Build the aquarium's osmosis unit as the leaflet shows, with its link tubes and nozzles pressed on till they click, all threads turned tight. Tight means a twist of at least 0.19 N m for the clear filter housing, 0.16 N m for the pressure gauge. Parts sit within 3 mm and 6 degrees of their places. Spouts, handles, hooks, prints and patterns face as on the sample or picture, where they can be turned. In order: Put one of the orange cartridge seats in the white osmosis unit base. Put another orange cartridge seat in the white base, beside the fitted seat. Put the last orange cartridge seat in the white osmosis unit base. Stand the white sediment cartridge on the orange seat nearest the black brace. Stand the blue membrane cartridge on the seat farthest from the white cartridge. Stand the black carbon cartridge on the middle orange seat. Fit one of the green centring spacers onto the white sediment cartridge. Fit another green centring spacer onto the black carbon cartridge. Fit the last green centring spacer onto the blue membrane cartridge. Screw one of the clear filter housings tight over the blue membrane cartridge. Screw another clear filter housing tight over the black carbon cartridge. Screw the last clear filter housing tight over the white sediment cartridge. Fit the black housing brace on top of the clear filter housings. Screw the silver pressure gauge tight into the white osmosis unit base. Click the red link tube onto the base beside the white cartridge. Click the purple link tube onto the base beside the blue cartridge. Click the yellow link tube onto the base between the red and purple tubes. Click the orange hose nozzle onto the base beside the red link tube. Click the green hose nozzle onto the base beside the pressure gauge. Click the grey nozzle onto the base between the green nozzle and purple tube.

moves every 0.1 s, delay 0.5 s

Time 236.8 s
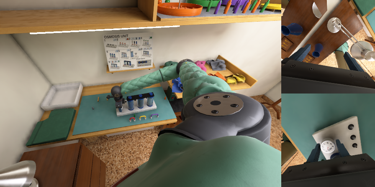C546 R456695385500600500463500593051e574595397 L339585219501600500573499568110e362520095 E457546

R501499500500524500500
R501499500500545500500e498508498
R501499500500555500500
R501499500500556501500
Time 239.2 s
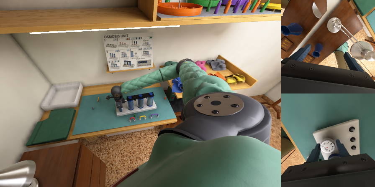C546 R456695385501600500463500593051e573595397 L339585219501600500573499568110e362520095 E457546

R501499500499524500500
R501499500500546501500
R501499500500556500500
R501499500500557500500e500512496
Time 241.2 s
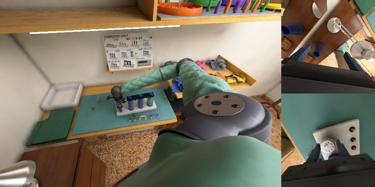C546 R456695385500600501463500593052e574595397 L339585219501600500573499568110e362520095 E457546

R502500500499524500500
R502500500500546500500
R501500500500554500500e499510497
R501500500500556500500
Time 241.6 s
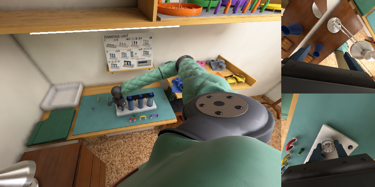C546 R456695385500600501412500548043e572591398 L339586219501600500573499568110e362520095 E457546

R501500500500556500500
R501500500500556500500
R501500500500557500500e500510497
R501500500500552500510
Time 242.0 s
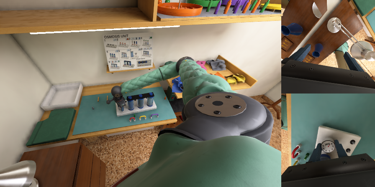C546 R456695385500600500459500591043e573594397 L339586219501600500573499568110e362520095 E457546

R501500500500532500508
R501500500500506500500
R501499500500476500500
R502498500500455500500
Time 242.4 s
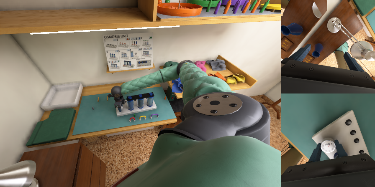C546 R456695385500600500540500592043e575598395 L339586219501600500573499568110e362520095 E457546

R502498500500445500500
R502499500500443500500e492489506
R501499500500444500500
R501499500500445500500
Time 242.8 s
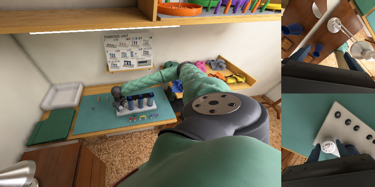C546 R456696385501600500543500590051e575599395 L339586219501600500573499568110e362520095 E457546

R501499500499443500500
R501499500499448500488e492491505
R502499500500469500500
R501498500500495500500
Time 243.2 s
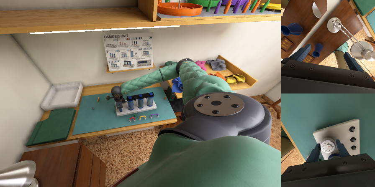C546 R456695385501600501453500588051e573595397 L339585219501600500573499568110e362520095 E457546

R501498500500524500500
R501498500500545501500
R501498500500555501500
R501498500500557500500e499510497
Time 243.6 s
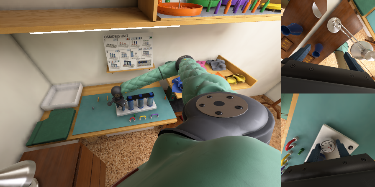C546 R456695385500600500412500548043e572591398 L339585219501600500573499568110e362520095 E457546

R501498500500556500500
R501498500501556500500
R501498500501556500500
R501498500500552500500e499510496
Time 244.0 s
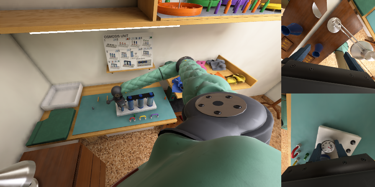C546 R456695385500600500460500592043e574595397 L339585219501600500573499568110e362520095 E457546

R501498501500534500500
hold
hold
R501498501501500500500
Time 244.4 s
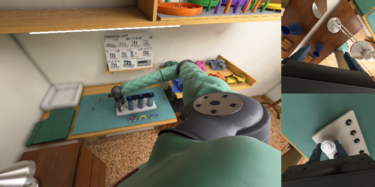C546 R456695385500600500531500595043e575599395 L339585219501600500573499568110e362520095 E457546

hold
hold
R501498501500498500510
R501498501500492500508
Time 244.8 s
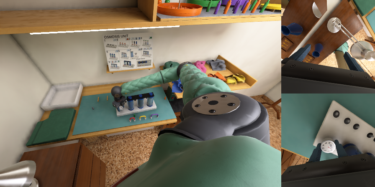C546 R456696385500600500558500582043e575601394 L339586219501600500573499568110e362520095 E457546

R501498501501473500500
R502500499500454500500
R502499499500445500500e492490506
R502499500500444500500
R501499500500443500500
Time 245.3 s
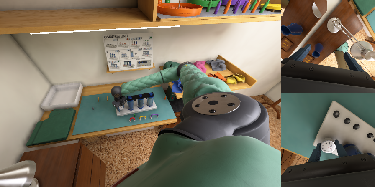C546 R456695386500600500554500584053e575600394 L339586219501600500573499568110e362520095 E457546

R502499500500444500500
R501499500499445500500e493491505
R502499500499449500488
R501498500500469500500
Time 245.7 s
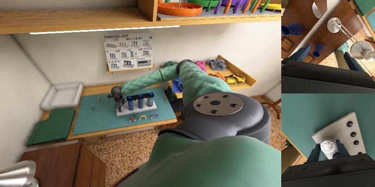C546 R456695385501600501483500598051e574596396 L339586219501600500573499568110e362520095 E457546

R501499500500494500500
R501499499500524500500e497503500
R501499499500545501500
R501499499500554501500
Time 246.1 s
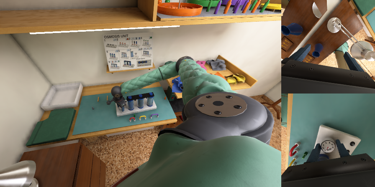C546 R456696385500600500413500550050e572592398 L339585219501600500573499568110e362520095 E457546

R501499500500557500500
R501499500500557500500e500512496
R500499500501557501500
R500499500501556500500
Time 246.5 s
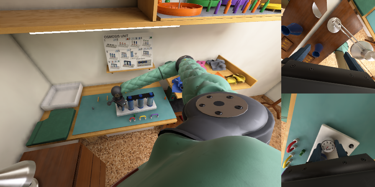C546 R456696385500600500433500574043e573593398 L339585219501600500573499568110e362520095 E457546

R500499500500553500510e499511496
R500499501501532501508
R501499501501505501500
R501500500500476500500
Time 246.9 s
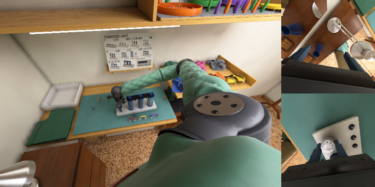C546 R456696385500600500510500600043e575598396 L339585219501600500573499568110e362520095 E457546

R502499500500454500500
R501498500500445500500
R502499500500445500500e491490506
R501499499500444500500
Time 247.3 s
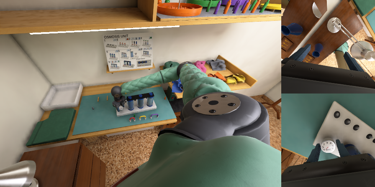C546 R456696385500600500554500584051e575600394 L339586219501600500573499568110e362520095 E457546

R502499500500444500500
R501499500500443500500e491491505
R502499500500447500488
R501498500500469500500
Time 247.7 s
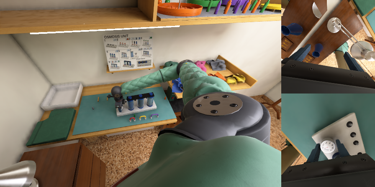C546 R456696385500600500483500598051e574596396 L339586219501600500573499568110e362520095 E457546

R501499500500496500500
R501499499499524500500
R501499500499545500500e498508498
R501499500500554500500
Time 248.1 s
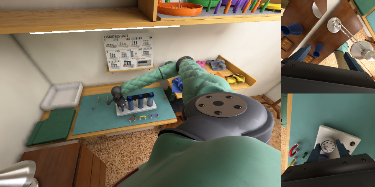C546 R456696385500600501416500554051e572592398 L339585219501600500573499568110e362520095 E457546

R501499500500556500500
R501499500500556500500
R501499500500557500500e500512496
R501499500500557500500
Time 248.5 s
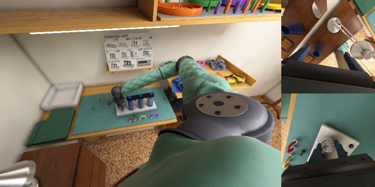C546 R456696385500600500433500575043e573593398 L339585219501600500573499568110e362520095 E457546

R501499500500552500510
R501499501500532500509
R501499501500505500500
R501499501500476500500e493495504
